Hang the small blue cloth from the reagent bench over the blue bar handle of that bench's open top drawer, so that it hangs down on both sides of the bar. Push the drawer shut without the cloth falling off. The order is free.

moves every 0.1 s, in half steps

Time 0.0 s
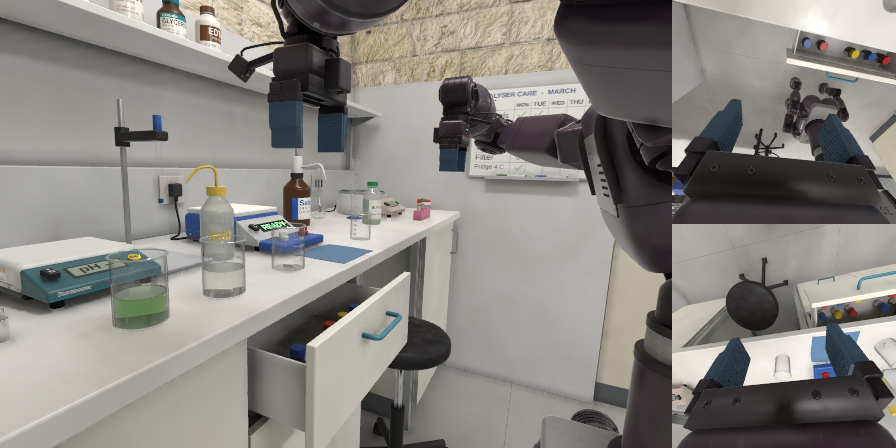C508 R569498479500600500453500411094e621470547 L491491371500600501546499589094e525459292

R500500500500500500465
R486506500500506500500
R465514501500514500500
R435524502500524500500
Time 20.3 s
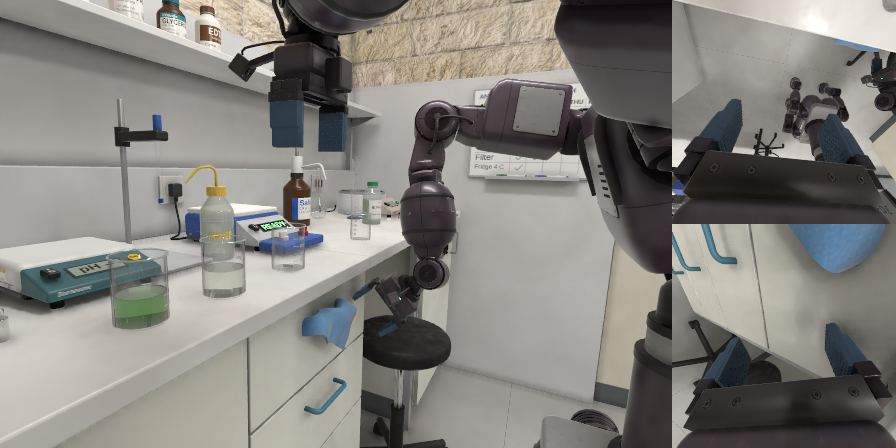C508 R520585465426564521439423517092e557471478 L492491371500600501546499589094e525459292

hold
R497500502
R513500494
R536494482e499494487
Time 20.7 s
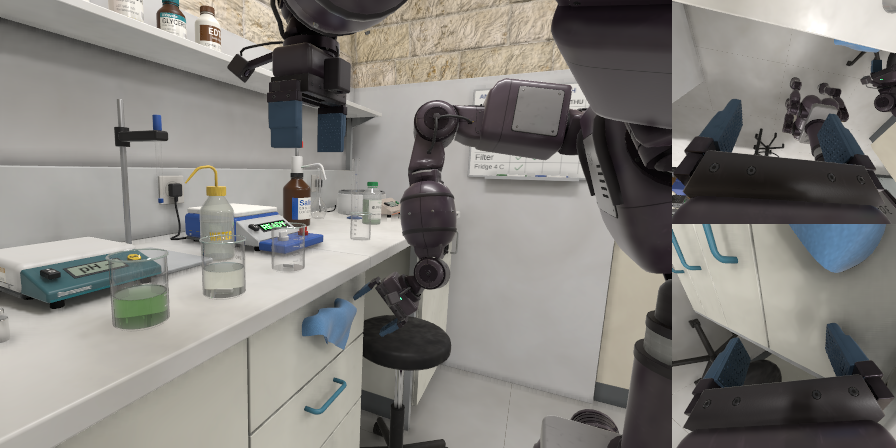C508 R522584464427564522438423517094e557471478 L491491371500600501546499589094e525459292

R563486469e500490488
R570472465e505490516
R565462468498500501500e509490537 L500502500
R550462475e506486525
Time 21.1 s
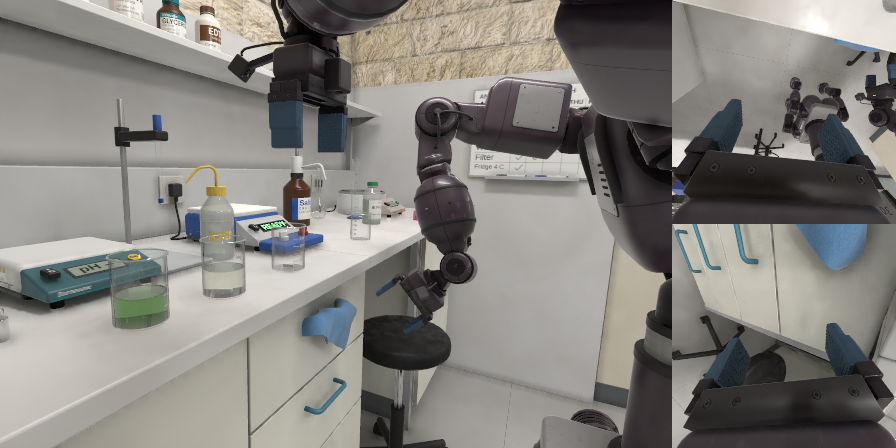C508 R535578457426564521438424518094e558469480 L491491371500600501546499589094e525459292

R536466479
R522478486
hold
hold
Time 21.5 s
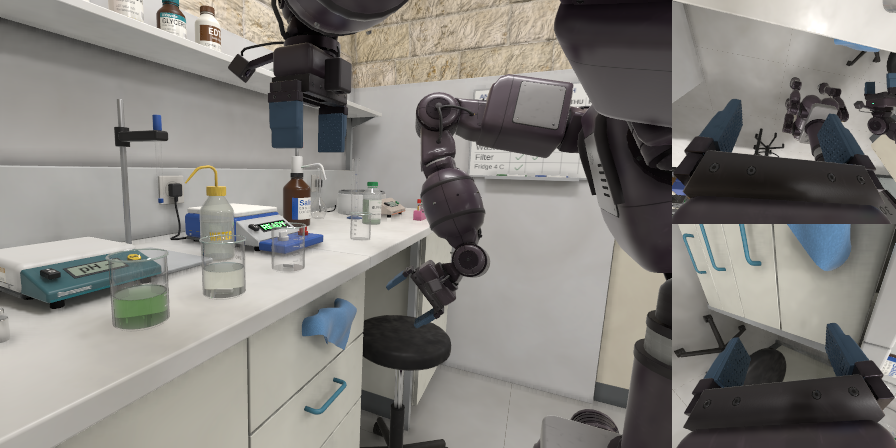C508 R539575455426564521438423518094e558466480 L491491371500600501546499589094e525459292

hold
hold
hold
hold
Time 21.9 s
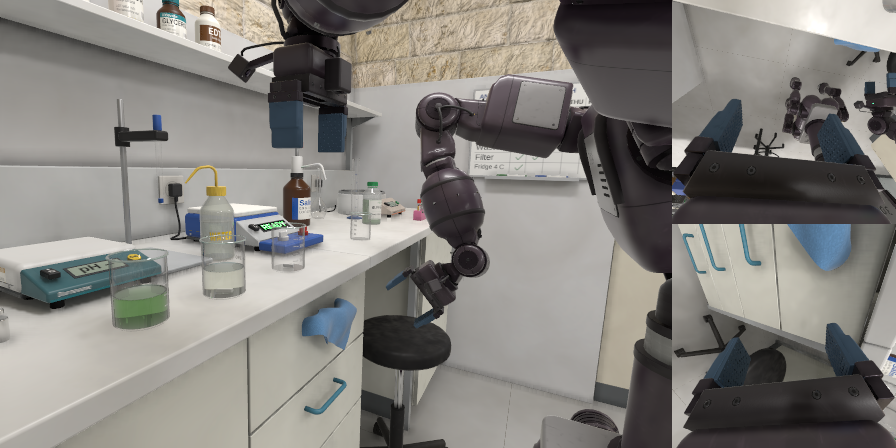C508 R539575455426564521438423518094e558466480 L491491371500600501546499589094e525459292

hold
hold
hold
hold
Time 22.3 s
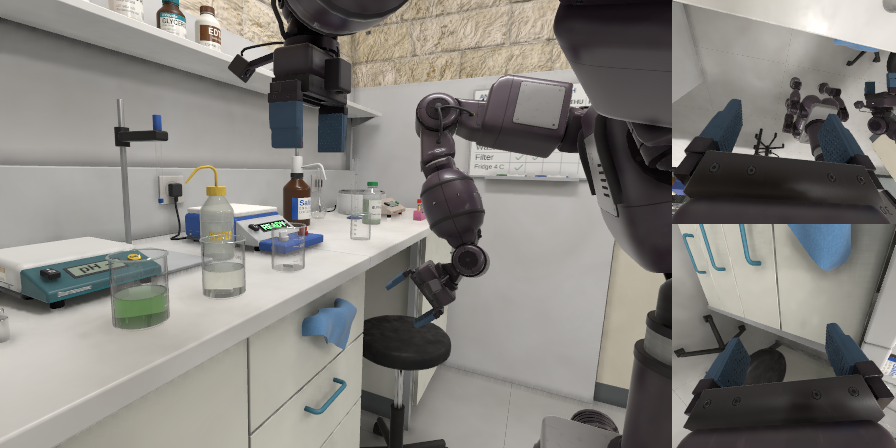C508 R539575455426564521438423518094e558467480 L491491371500600501546499589094e525459292

done
